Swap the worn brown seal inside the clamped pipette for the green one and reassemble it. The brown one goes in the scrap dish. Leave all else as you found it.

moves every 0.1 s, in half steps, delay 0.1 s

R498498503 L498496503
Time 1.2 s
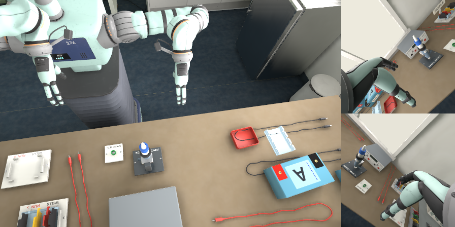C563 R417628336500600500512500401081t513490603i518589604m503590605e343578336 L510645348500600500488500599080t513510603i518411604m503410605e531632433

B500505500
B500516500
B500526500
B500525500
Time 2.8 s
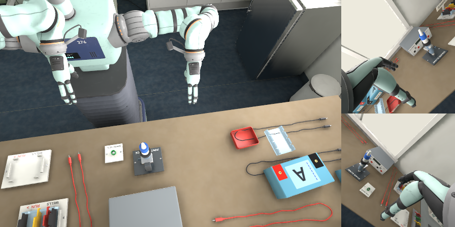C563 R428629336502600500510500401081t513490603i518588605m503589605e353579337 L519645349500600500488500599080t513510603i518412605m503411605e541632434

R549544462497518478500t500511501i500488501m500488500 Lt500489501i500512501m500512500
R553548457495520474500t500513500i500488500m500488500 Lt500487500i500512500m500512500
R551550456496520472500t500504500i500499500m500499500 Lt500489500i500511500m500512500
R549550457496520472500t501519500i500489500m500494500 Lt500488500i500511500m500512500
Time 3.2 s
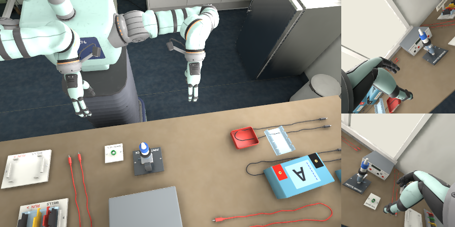C563 R440640326519598497495497400060t513504605i518575606m503576605e361589331 L520645349500600500488500599057t513496605i518427605m504425605e540632435

R547550458495520471500t500503500i500497500m500496500 Lt500494500i500510500m500512500
R549550457495520471500t500513499i500492500 L498496503t500495500i500504500m500505500
R551550456496520472500t499495500i500502500e537546488 Lt500496500i500504500m500504500
R553552457496520472500e544526501
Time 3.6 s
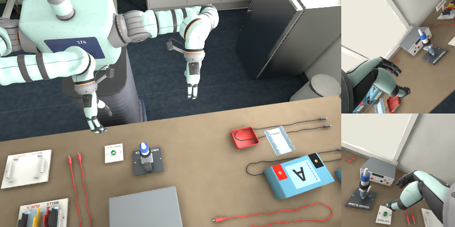C563 R452651316538592490480498402046t513513605i518569606m503573605e369599327 L520645349500600500488500599040t513488605i518435606m504435605e540632435

R552552459495520471500e548520507 Lt500496500
R551554463495520474500e551522509 Lt500494499i500505499m500503499
R550558468496514479500e557532511 Lt500499500i500500499m500501500
R550562471495508484500e559540512 Li500499500
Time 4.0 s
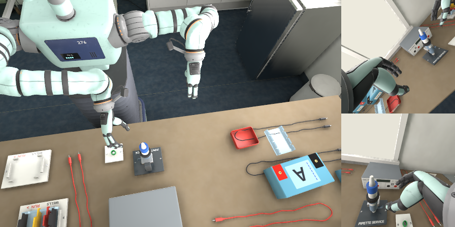C563 R465664307552583481467500406053t512507605i518572606m503573605e380604329 L520645349500600500488500599032t513483604i518439605m504438605e540632435

R544558476496506489500 Lt500501500
R536552482498504493500 Lm500499500
R530544488496502495500e537542511
R525534491496502495500e536528515
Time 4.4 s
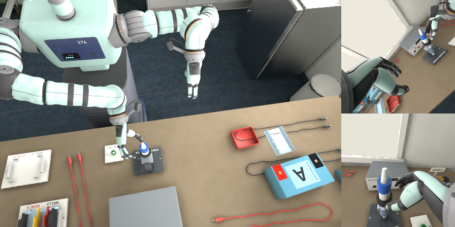C563 R474676303556580478464500407053t512507605i518572606m503573605e389614332 L520645349500600500488500599035t513484604i518436605m504437605e540632435

R518524493498502496500e526522512
R512516497e517520508
R506508499500500497500
hold
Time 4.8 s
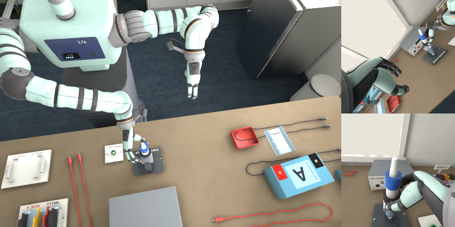C563 R477681301557579477463500407053t512507605i518572606m503573605e393617333 L520645349500600500488500599035t513484604i518436605m504437605e540632435

hold
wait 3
L498496503
R496494502 L496494505
hold
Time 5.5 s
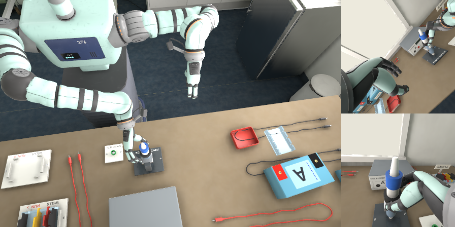C563 R477681301558578477463500407053t512507605i518572606m503573605e393617333 L520645349500600500488500599035t513484604i518436605m504437605e540632435

hold
R498496503
hold
R500498503t501502500i500498500m500495500
R506500505i500497500
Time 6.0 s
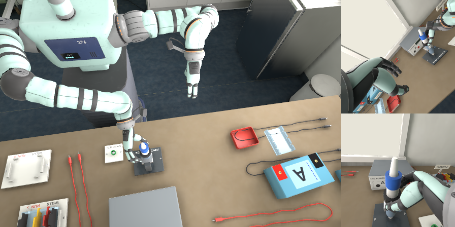C563 R477680301558578477463500407053t512507605i518572606m504572605e393617333 L520645349500600500488500599035t513484604i518436605m504437605e540632435

R510500507m500495500
Rt500503500i500497500m500495500
R499496502500502500500i500496500m500495500
Ri500496500m500495500
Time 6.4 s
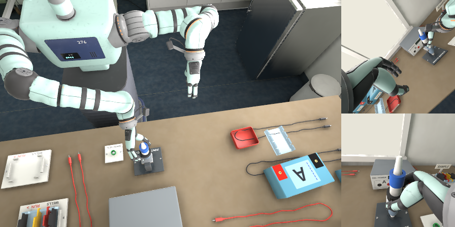C563 R479681302557579477462500407045t513510605i518568606m504566605e394618334 L520645349500600500488500599035t513484604i518436605m504437605e540632435

Rt500503500i500495500m500499500
Rt500503500i500494500
Rt500504500i500494500m500501500
Rt500504500i500498500
R498496503500494500500t500502499i500496499m500498499
R497496500500478500500t501515497i500488497m500494498
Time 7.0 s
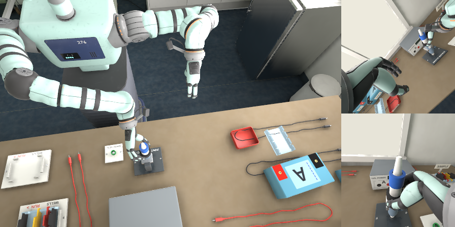C563 R479681302557579477463500407039t513513605i518564606m504566606e394618334 L520645349500600500488500599035t513484604i518436605m504437605e540632435

R498498499500466500500t502526493i499479494m500490497 L496496502
R497496500500462500500t502532490i499476493m500489497
R497496500500460500500
R498496499500460500500i500476493m501490498
